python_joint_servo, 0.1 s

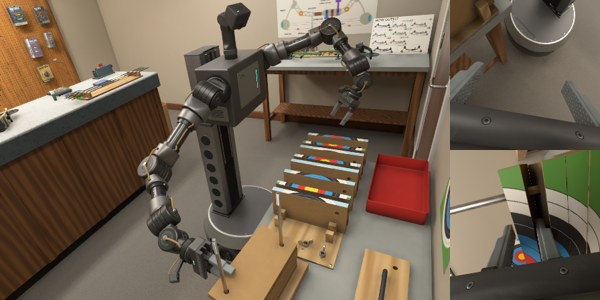R joints 154 122 -147 69 -13 28 -34, 451 -800 135, 99 -9 -7, -7 0 -100, 30. L joints 112 23 -143 88 -38 53 -166, 500 216 125, -44 -30 -85, -57 82 0, 110. Torso joints 643. Base. Camera 761 -1162 785, -51 70 -50, 85 51 -14
right.servo_j([2.684, 2.133, -2.561, 1.201, -0.229, 0.484, -0.600])
right.gripper.move(0.030)
left.servo_j([1.956, 0.396, -2.501, 1.537, -0.668, 0.930, -2.903])
left.gripper.move(0.110)
torso.move(0.643)
base.move(0.000, 0.000, 0.000)

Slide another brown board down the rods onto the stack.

right.servo_j([2.646, 2.143, -2.528, 1.223, -0.228, 0.486, -0.596])
left.servo_j([1.956, 0.396, -2.501, 1.538, -0.668, 0.929, -2.903])
